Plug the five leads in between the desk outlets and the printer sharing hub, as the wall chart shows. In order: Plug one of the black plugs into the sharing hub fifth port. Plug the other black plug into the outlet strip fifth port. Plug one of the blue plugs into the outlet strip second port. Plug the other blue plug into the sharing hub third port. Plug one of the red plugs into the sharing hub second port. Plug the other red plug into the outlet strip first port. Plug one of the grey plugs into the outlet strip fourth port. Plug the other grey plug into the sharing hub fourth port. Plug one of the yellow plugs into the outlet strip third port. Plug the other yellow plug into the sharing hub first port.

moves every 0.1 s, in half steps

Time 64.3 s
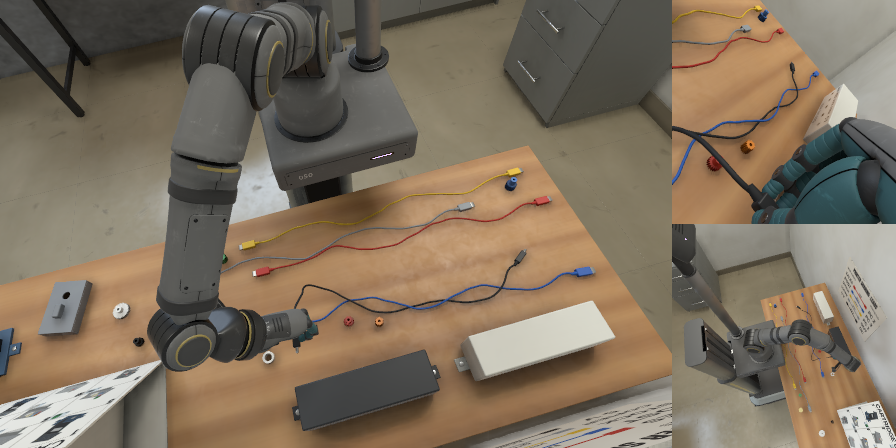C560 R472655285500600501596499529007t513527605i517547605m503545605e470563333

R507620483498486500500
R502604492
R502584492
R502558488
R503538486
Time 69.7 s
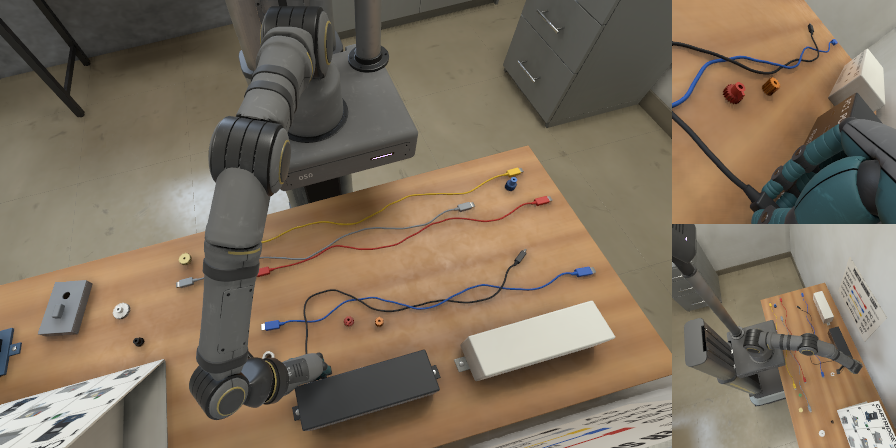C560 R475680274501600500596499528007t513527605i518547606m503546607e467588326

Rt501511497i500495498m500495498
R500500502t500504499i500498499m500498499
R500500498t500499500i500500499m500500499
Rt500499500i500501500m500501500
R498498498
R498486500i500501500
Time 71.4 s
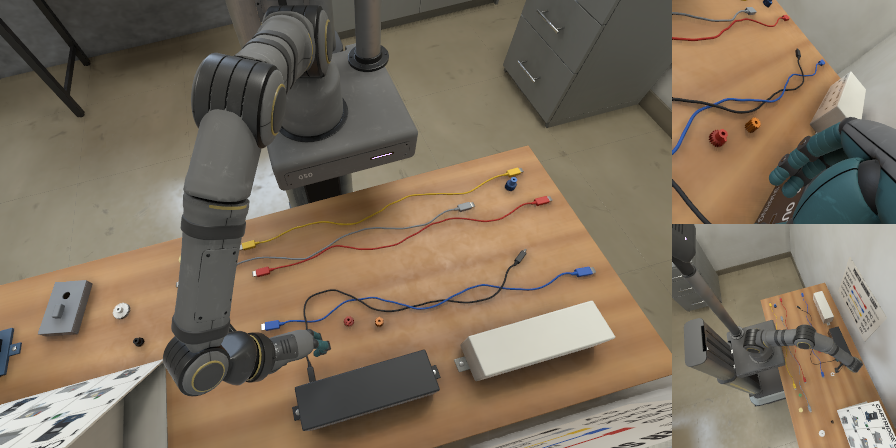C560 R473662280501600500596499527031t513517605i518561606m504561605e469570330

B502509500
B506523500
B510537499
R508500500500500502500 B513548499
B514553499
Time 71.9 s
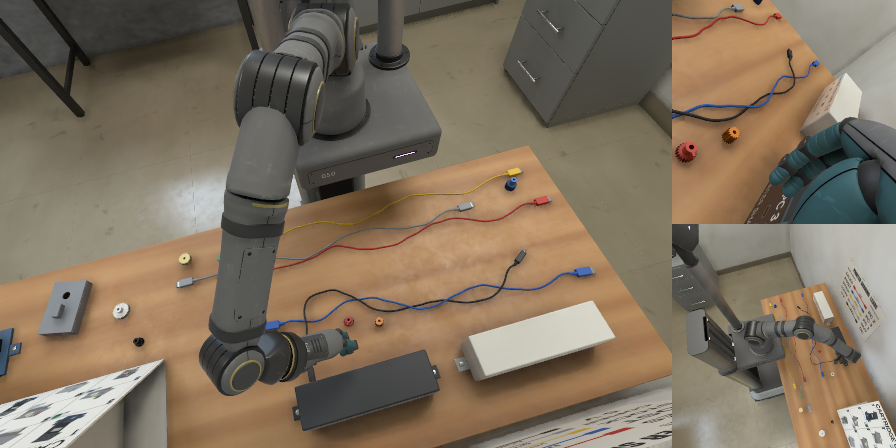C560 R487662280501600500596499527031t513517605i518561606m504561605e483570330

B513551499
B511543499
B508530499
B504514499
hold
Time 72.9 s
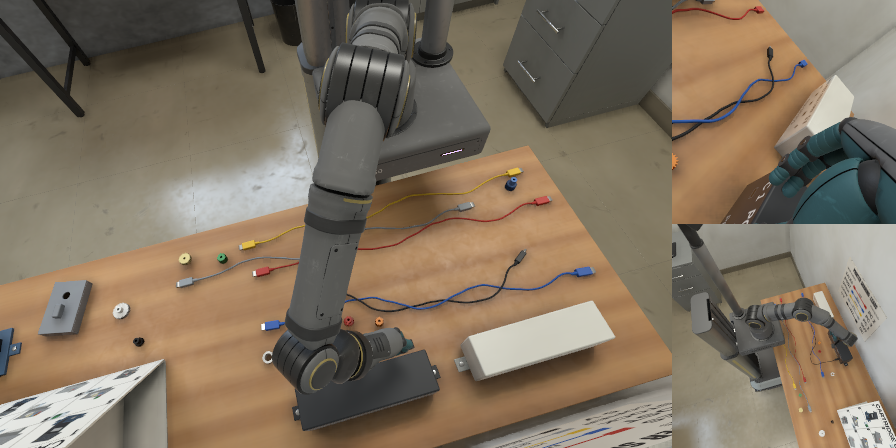C560 R507662280500600500596500527031t513517605i518561606m504561605e503570330

R504476509500504500500
R512450514500510500500
R526430511500522500500
R540424501500534500500
R545432496502542500500
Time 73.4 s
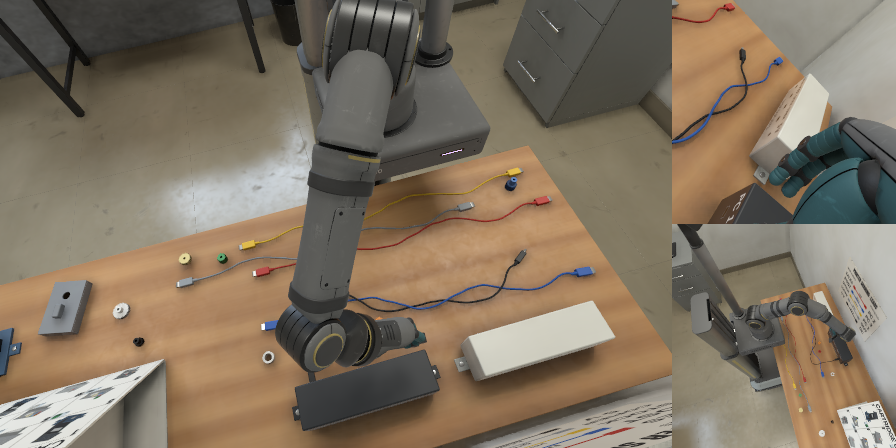C560 R511651281500600499599500513031t513517605i518561606m504561605e505560335

R545440498502546498500
R538450503500546498500
R535454507500544498500
R533456508500544500500
R533458508500544500500
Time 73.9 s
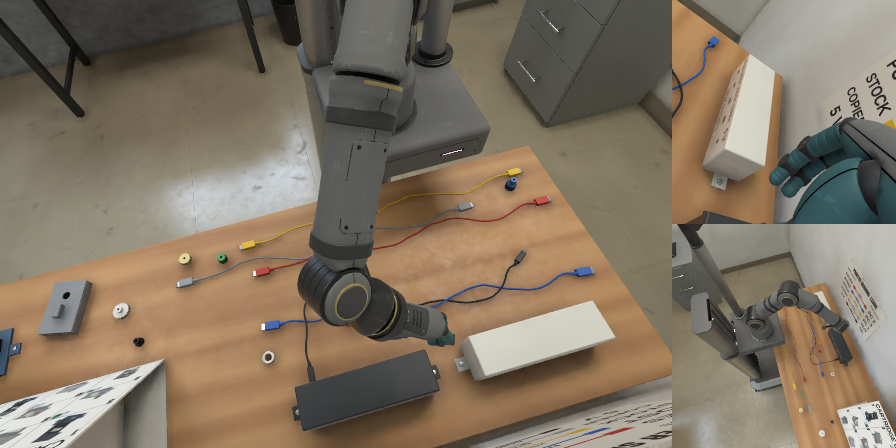C560 R520640282500600500598500478031t513517605i518561606m504561605e509548344

R533460508500546500500
R535462509500546500500
R537464507500546500500
R539468507500544500500
R544470504500544500500
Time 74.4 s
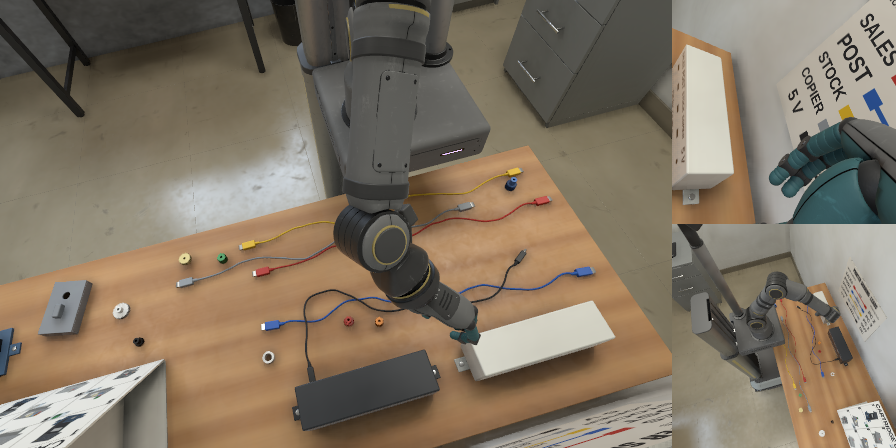C560 R528632284500600500584500446031t513517605i518561606m504561605e513539356

R546474504500544500500
R553478502500544498500
R555482500500544500500
R559484499500544500500
R564488498500546500500
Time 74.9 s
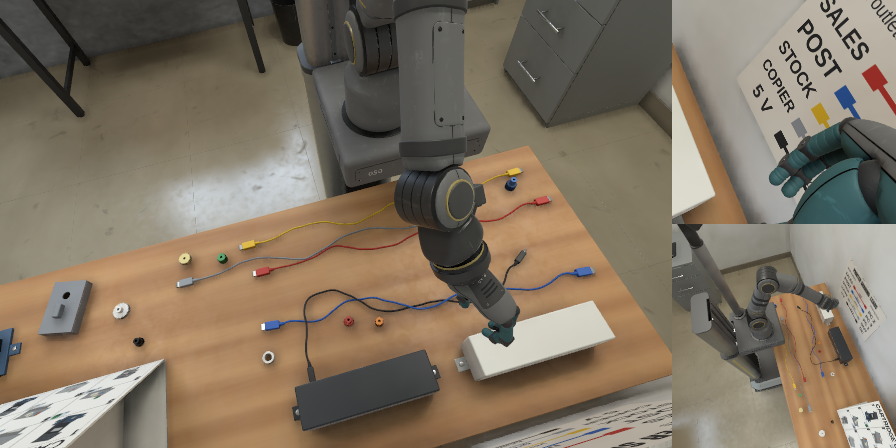C560 R540628284500600500561500421031t513517605i518561606m504561605e517534365

R569492499500546500500
R577500504500544500500
R590514519500538500500
R599530537500532500500
R598548555498516498500
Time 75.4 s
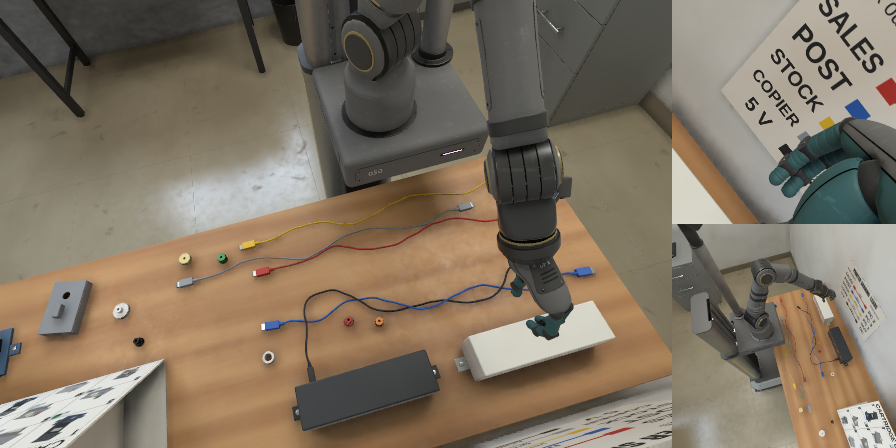C560 R558631288499600501536501407031t513517605i518561606m504561605e527534369

R588560571498502498500
R572572583500486500500
R563576589500476500500
R555578589500470500500
R550580591500466500500
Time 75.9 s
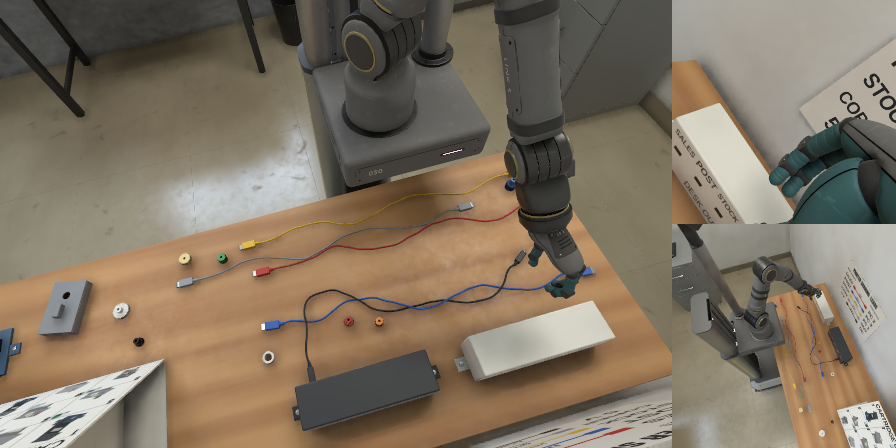C560 R574647307499600500548500412031t513517605i518561606m504561605e533537368

R548582590500464498500
R545586588502464498500
R542592583502466498500
R537598574502468498500e537562432
R531600563500474498500e541572432
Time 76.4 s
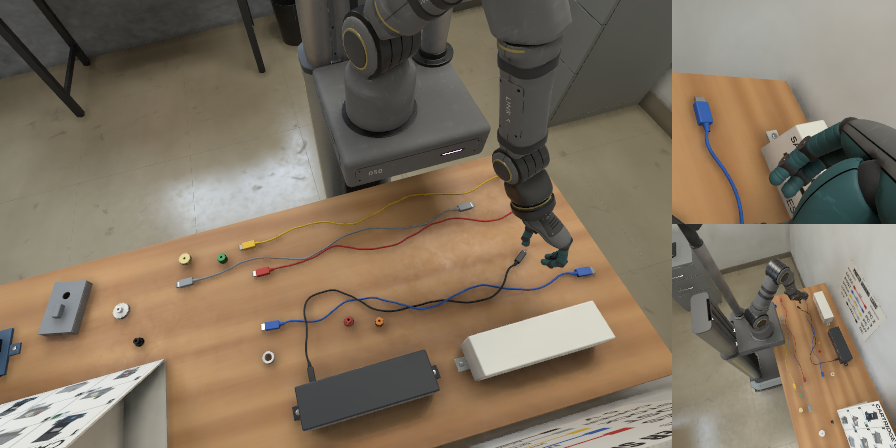C560 R583667325499600500569501427032t513517605i518561606m504561605e538545356

R522596545500482498500
R513578529500490498500
R505558515500494498500
R501532506
hold
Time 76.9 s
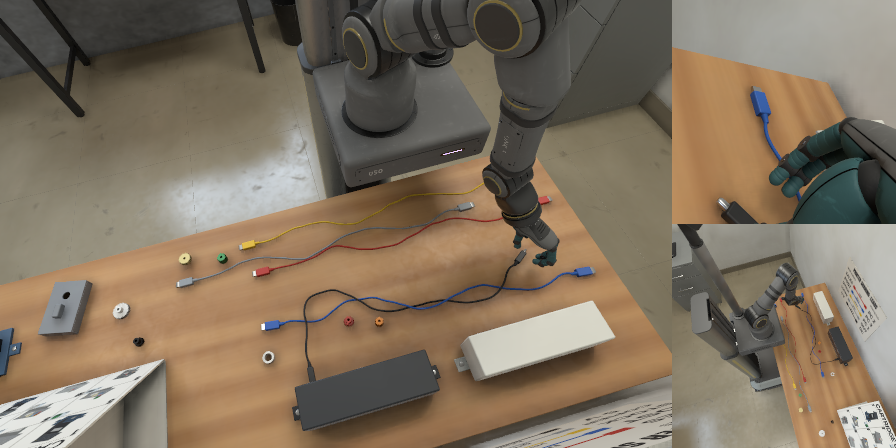C560 R586681330500600500573500432032t513517605i518561606m504561605e544558346

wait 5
R498498498
hold
hold
R496510499
R494522501
R493530503500498500500
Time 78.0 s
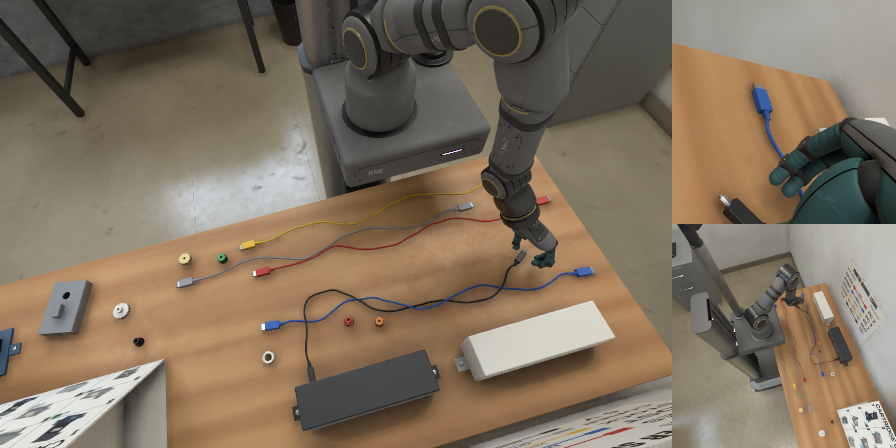C560 R585683330500600500573500432032t513517605i518561606m504561605e545560345

R494530501
R496526499
R498520500
hold
R500504500
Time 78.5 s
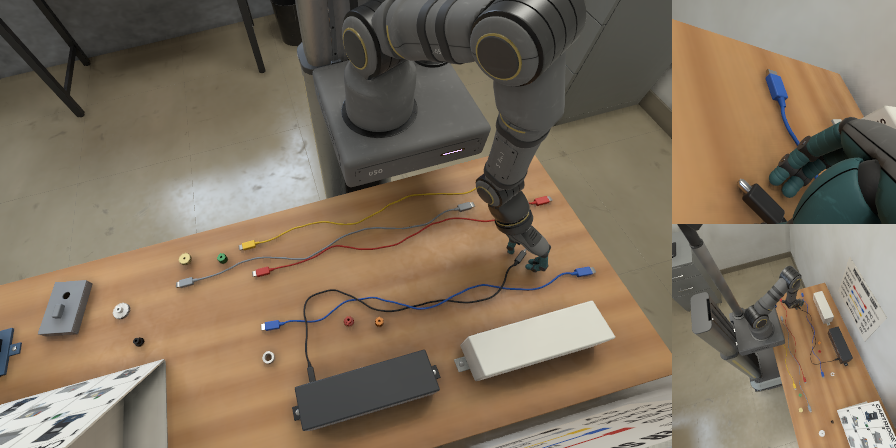C560 R585688330500600500574500433032t513517605i518561606m504561605e546565343

hold
Rt500504500i500496500m500497500
Rt500506500i500494500m500495500
Ri500494500
Rt500505500i500494500m500495500
Rt500505500i500494500m500495500
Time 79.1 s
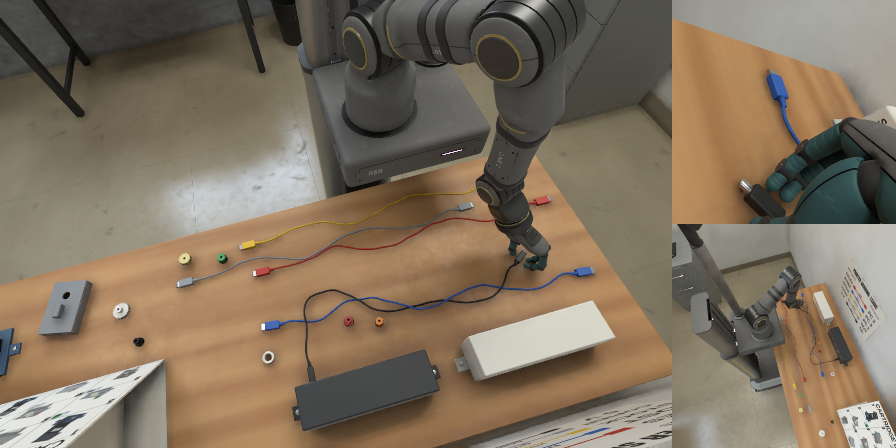C560 R585688330500600500574500433020t513522605i518554606m504556605e546565343

Ri500494500m500495500
Rt500505500i500493500m500495500
Rt500505500i500493500m500495500
Rt500501500m500495500
Ri500498499m500495500
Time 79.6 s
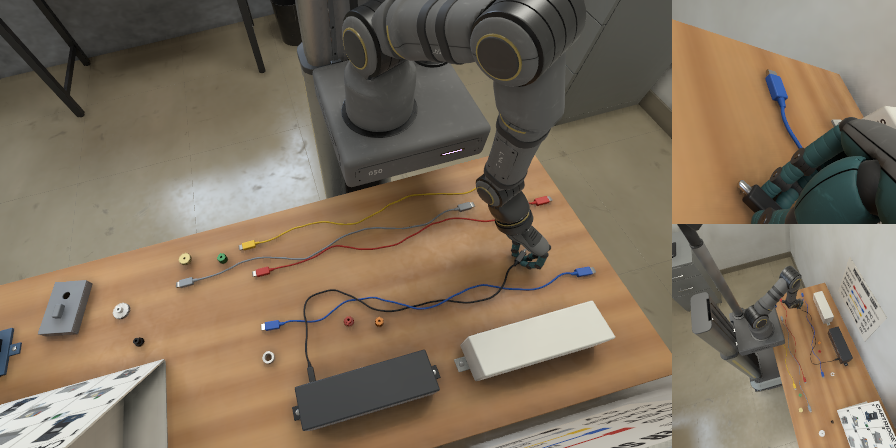C560 R585688330501600500574500433009t513526605i518548607m504549606e546565343

Rt500506498i499493498m500499499
Rt501514496i499490497m500499499
Rt502520494i499486495m500497498
Rt502521492i499485493m500495497
hold
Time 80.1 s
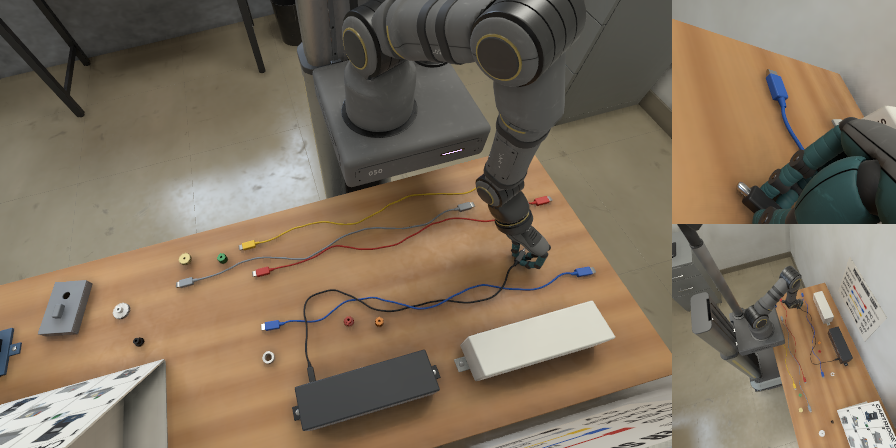C560 R585688330500600500574500433007t512527605i519546606m504548605e546565343

Rt502520493i497486494
Rt503520493
hold
hold
R496472497500504502500
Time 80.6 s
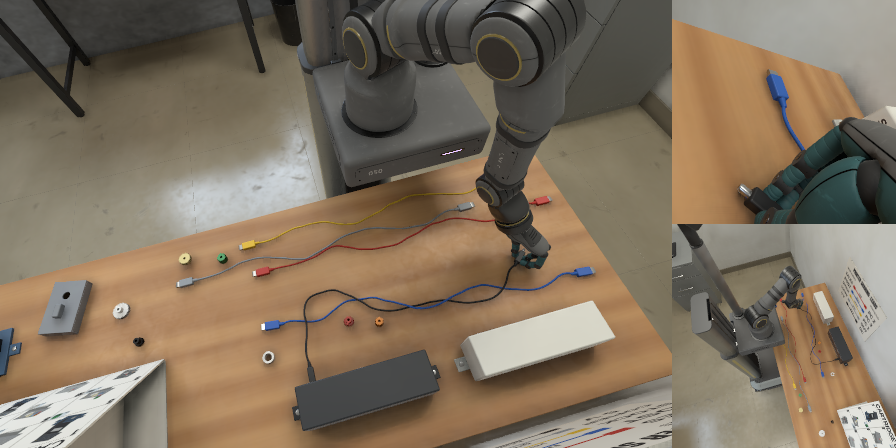C560 R585688330500600500574500433007t511528605i516546606m504548605e546565343

R497444495500508502500
R493418495500520500500
R489412492500532500500
R488424490500542500500
R486442489500546500500
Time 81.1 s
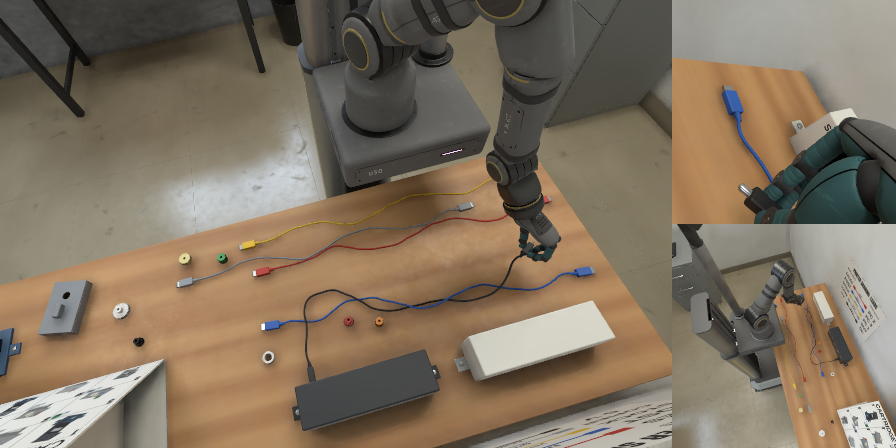C560 R583673329500600500562500421007t511528605i515546606m504548605e543551353

R484456489502548500500
R484464487500548500500
R482464487500546502500
R481462484500546502500
R477456481500546500500
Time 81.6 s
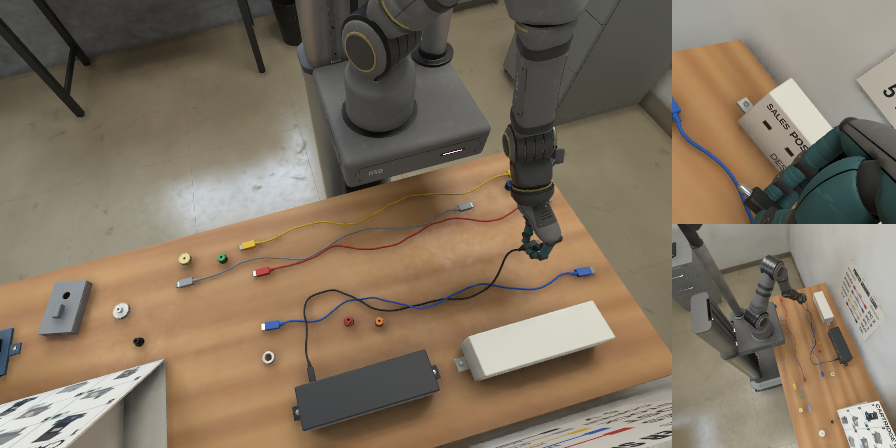C560 R580664326500600500530500405007t511528605i515546606m504548605e544544363

R473450479500548500500
R469446478500548500500
R466446475500548502500
R466450477500546502500
R468456478500546500500
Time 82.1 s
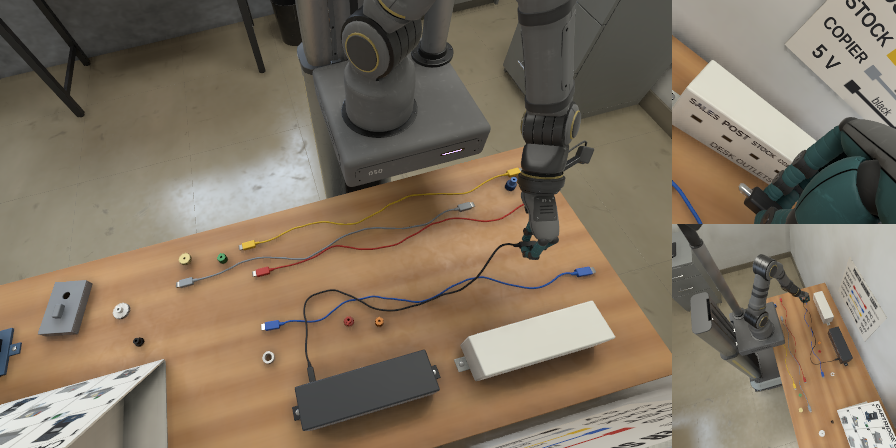C560 R574653321500600500495500400007t511528605i515547606m504548605e539539369

R468460478500546500500
R468464476502548500500
R466468475502548500500
R466472473500548500500
R464480475500546502500
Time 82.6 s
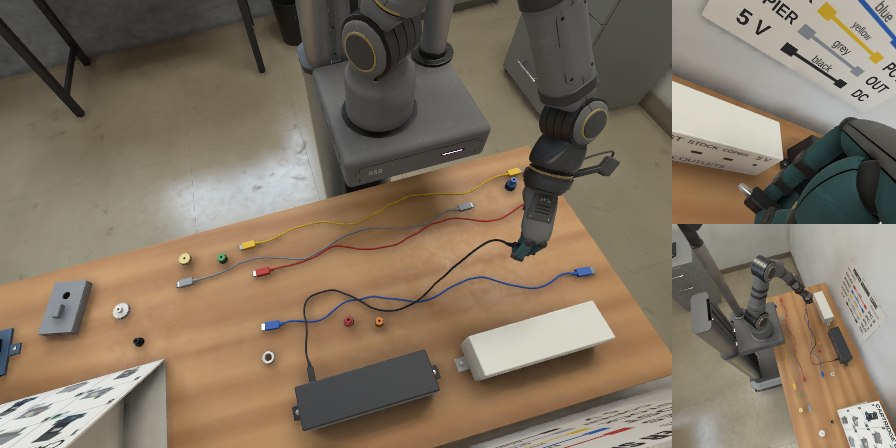C560 R567645316500600500460500408007t511528605i515547606m504548605e535537370

R464486473500546502500
R466498473500546502500
R468508474500546500500
R470518474500548500500t505520493i501484494
R472524475500548500500
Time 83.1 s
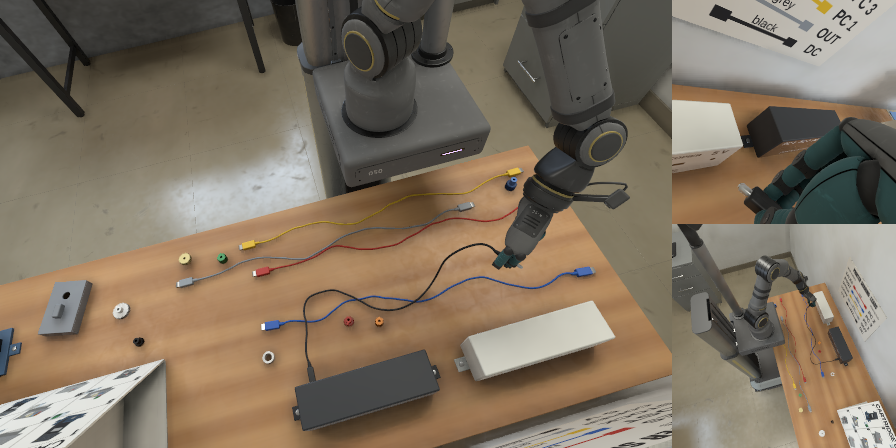C560 R560645311500600500431500428007t512528605i516547606m504548605e537539365

R472530475500546500500
R472534475500546500500
R474540475500546500500t503520493i498486494
R476546475500546500500
R476554475500546500500
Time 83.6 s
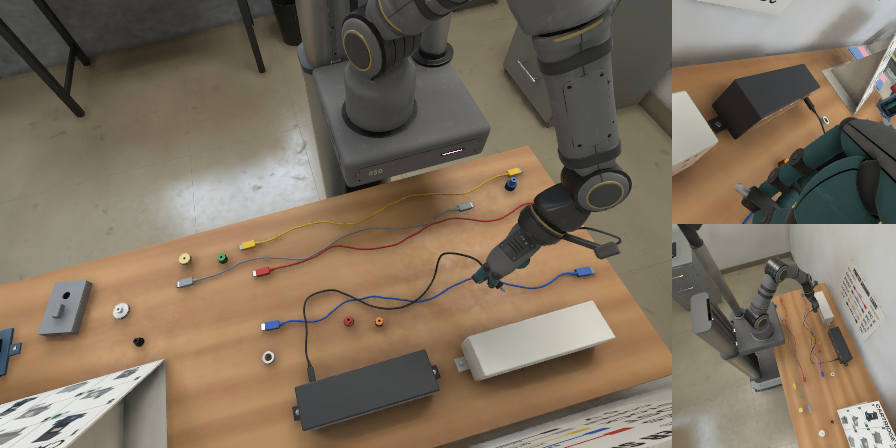C560 R554653305500600500410500457007t513527605i520546606m504548605e541547356

R476564475500546500500
R476582477498542500500
R479594480498536500500
R485592483500524500500
R492578486500514500500
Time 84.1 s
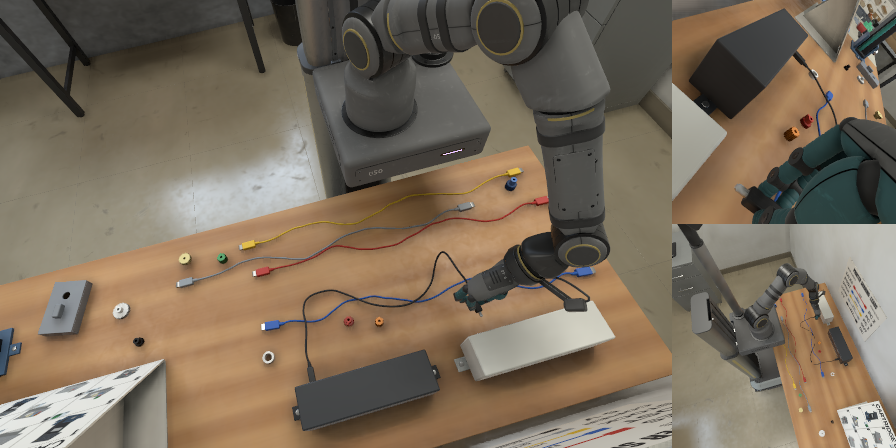C560 R550671301499600500401499486007t513527605i520545606m504548605e546562345

R499556486e516548481
R501536486e512534490
R502518488
R501508494
hold
